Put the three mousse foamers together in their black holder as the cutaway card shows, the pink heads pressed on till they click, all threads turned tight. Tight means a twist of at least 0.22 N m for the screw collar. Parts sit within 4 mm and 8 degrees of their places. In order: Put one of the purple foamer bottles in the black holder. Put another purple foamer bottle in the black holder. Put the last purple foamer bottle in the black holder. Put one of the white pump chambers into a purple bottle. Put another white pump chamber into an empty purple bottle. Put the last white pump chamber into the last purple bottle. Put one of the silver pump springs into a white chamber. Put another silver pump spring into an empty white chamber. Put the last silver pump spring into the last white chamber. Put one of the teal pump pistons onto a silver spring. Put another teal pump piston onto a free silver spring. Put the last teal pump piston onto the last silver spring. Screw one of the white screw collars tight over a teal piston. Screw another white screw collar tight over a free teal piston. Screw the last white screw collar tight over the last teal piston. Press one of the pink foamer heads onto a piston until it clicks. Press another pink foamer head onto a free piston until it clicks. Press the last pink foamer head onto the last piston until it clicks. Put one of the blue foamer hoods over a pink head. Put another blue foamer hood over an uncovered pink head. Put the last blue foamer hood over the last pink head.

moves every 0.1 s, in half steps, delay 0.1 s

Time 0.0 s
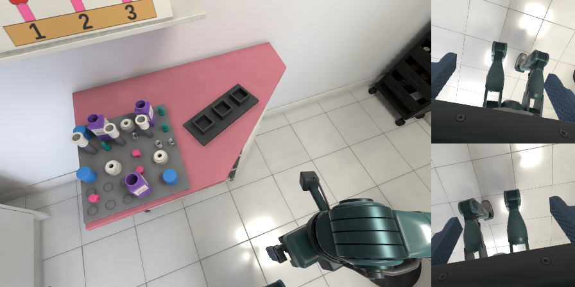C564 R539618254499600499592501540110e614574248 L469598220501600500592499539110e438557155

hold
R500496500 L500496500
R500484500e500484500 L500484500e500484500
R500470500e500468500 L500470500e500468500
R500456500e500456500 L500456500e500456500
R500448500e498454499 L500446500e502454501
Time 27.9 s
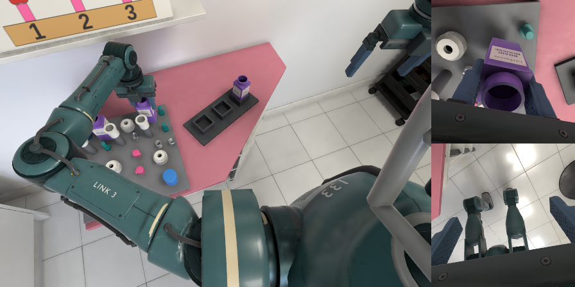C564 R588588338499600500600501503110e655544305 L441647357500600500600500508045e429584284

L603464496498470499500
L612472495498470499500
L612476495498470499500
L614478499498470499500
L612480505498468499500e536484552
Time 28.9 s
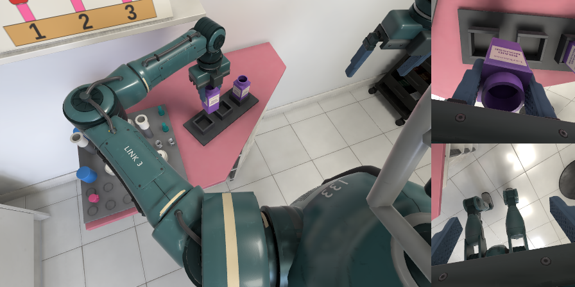C564 R588588338499600500600501503110e655544305 L496638362500600499581501558045e445579306

L549542542501482498500
L525532523503490500500
L508518509
L499508502
hold
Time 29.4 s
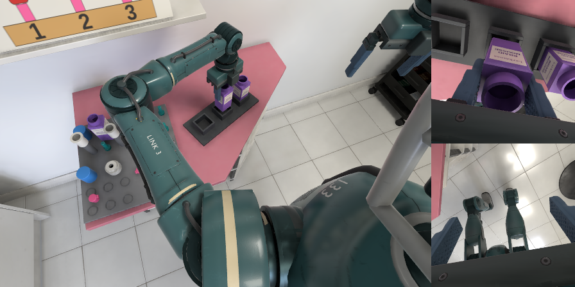C564 R588588338499600500600501503110e655544305 L505646369500600500574500567045e456583315

L498500499
hold
hold
L500502500
L501506498499498502500
L501510498
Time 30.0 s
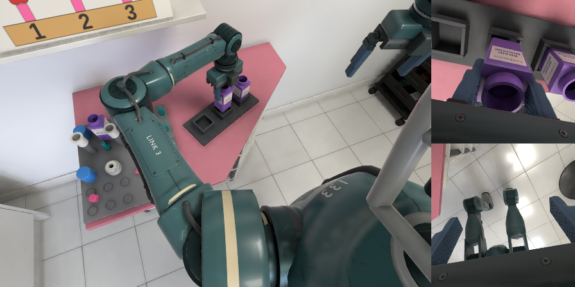C564 R588588338499600500600501503110e655544305 L505646369500600500574500567045e456583314

L500510500
L500512500
L500512500e500500500
L500512500e502498501
L500510500
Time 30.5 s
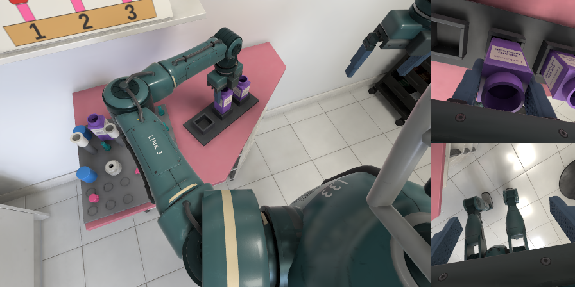C564 R588588338499600500600501503110e655544305 L505649369499600499574501568045e456584315

L500510500
L500512500
L500512500
L500512500
L500510500
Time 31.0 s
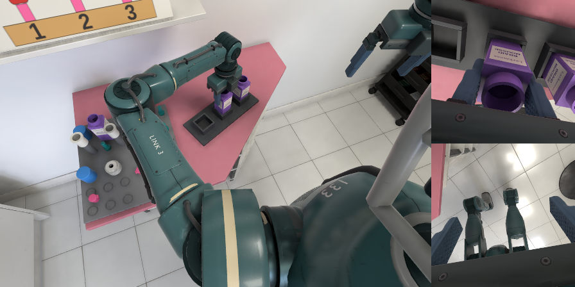C564 R588588338499600500600501503110e655544305 L505653369499600499574501568045e457586315

L500512500
L500512500
L500512500
L500510500
L500510500
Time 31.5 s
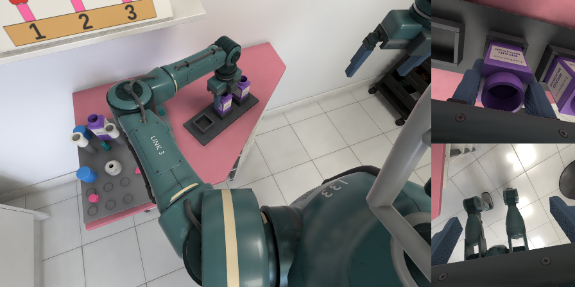C564 R588588338499600500600501503110e655544305 L505655369499600499574501568045e457587315

hold
L500502500
hold
hold
L500502500500500500514
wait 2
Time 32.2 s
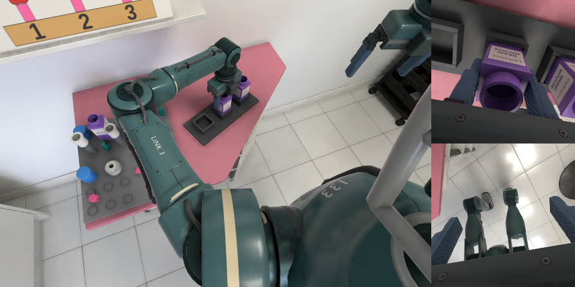C564 R588588338499600500600501503110e655544305 L505656369499600499574501568053e457587315

hold
L500482500
L498452499500502500500
L488424498500506500500
L474410494500510500500e478458485
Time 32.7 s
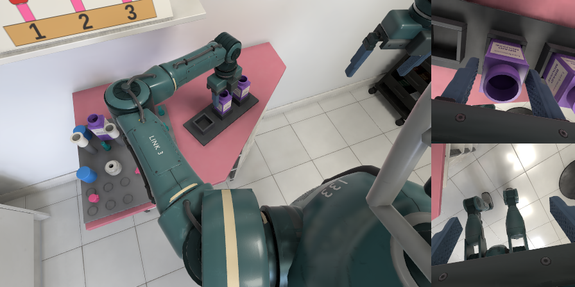C564 R588588338499600500600501503110e655544305 L505650369499600499574501567059e457586315

L450418488500514500500e462460470
L425442481498514499500e452474461
L406466476498514499500e440488447
L399478476500514500500
L398486474500516500500
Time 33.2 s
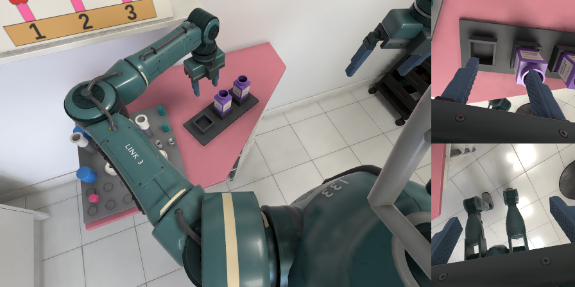C564 R588588338499600500600501503110e655544305 L488634364500600500582500558059e446578306

L398484474500516500500
L396484476500514500500
L396486476500514500500
L399486476500514500500
L398486474499514502500e473494453
